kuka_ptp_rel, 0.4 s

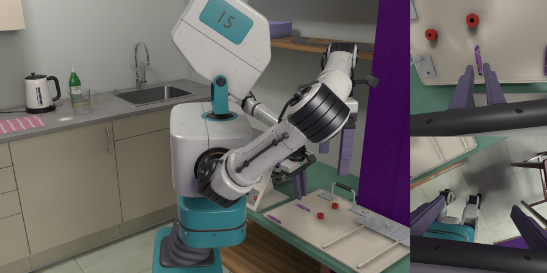R joints 145 36 -106 104 -44 98 -115, 343 -147 406, 0 0 -100, 0 -100 0, 128. L joints 89 65 -105 125 -112 79 6, 404 297 71, 18 11 -98, -83 -52 -21, 19. Torso joints 376. Base. Camera -27 -1095 821, 5 94 -34, 100 -6 -2

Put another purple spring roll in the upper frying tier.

R: PTP_REL {A1 -0.11, A2 0.06, A3 -0.08, A4 0.19, A5 -0.12, A6 -0.19, A7 0.03}
L: PTP_REL {A1 -0.30, A2 -0.23, A3 -0.98, A4 -0.57, A5 -0.60, A6 -1.27, A7 -0.37}
SET_torso({t1 1.4})
